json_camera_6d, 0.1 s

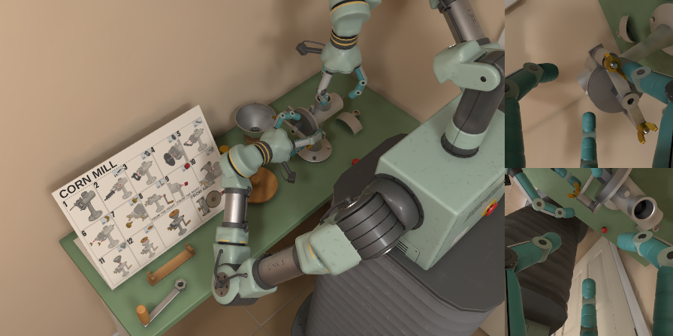R 200 -188 1276, 0 61 79, 65 -60 47, 68, tips 0 -42 146, 37 21 146, -36 21 147. L 138 -94 1383, 72 -36 59, -17 73 66, 75, tips 0 48 147, 38 -22 147, -38 -22 146. Base. Camera 1227, 0 -62 -79
{"right": {"position": [0.200, -0.188, 1.276], "rotation": [-0.756, -0.517, 0.401, 0.654, -0.595, 0.466], "gripper": 0.068, "thumb": [0.000, -0.042, 0.146], "index": [0.037, 0.021, 0.146], "middle": [-0.036, 0.021, 0.147]}, "left": {"position": [0.138, -0.094, 1.383], "rotation": [0.668, 0.578, -0.469, -0.174, 0.734, 0.657], "gripper": 0.075, "thumb": [0.000, 0.048, 0.147], "index": [0.038, -0.022, 0.147], "middle": [-0.038, -0.022, 0.146]}, "base": [0.000, 0.000, 0.000]}

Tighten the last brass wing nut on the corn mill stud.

{"right": {"position": [0.200, -0.188, 1.276], "rotation": [-0.756, -0.518, 0.400, 0.655, -0.596, 0.466], "gripper": 0.068, "thumb": [0.000, -0.042, 0.146], "index": [0.037, 0.021, 0.146], "middle": [-0.036, 0.021, 0.146]}, "left": {"position": [0.138, -0.094, 1.382], "rotation": [0.668, 0.579, -0.467, -0.175, 0.732, 0.658], "gripper": 0.072, "thumb": [0.000, 0.043, 0.147], "index": [0.039, -0.022, 0.147], "middle": [-0.038, -0.022, 0.146]}, "base": [0.000, 0.000, 0.000]}
